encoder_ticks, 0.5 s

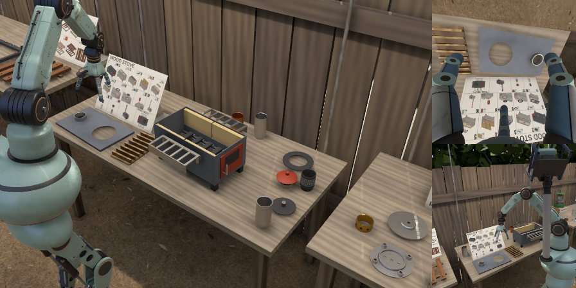R joints -27 38 96 8 40 -44, 465 272 928, -2 13 -99, 42 90 11, 142, tips 0 -82 146, 71 41 147, -71 41 147. Torso joints 310. Base. Camera -631 -1251 1902, 65 49 -58, 61 -80 0
1746,2477,3139,2134,2501,1544,142,0,-82,146,71,41,147,-71,41,147,310,0,0,2048

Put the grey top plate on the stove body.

1658,2670,2935,2161,2558,1242,142,0,-82,147,71,41,147,-71,41,147,310,0,0,2048
